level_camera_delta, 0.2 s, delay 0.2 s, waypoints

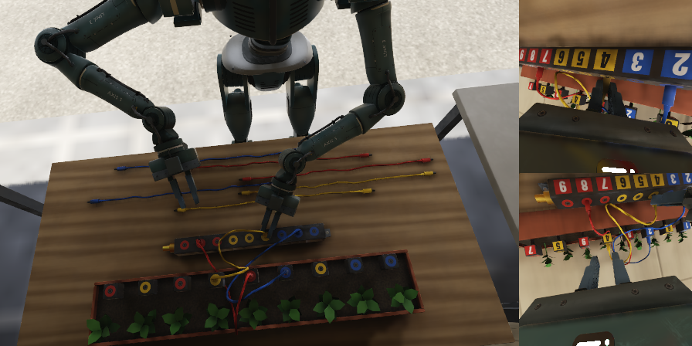R -202 709 235, 29 50 -82, 94 1 34, 24. L -16 843 186, -34 50 -79, 92 0 -39, 11. Base. Camera 1729, -4 92 40, 100 4 0

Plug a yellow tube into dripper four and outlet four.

R500502498500500500500 L502530504507500497489 B500500500
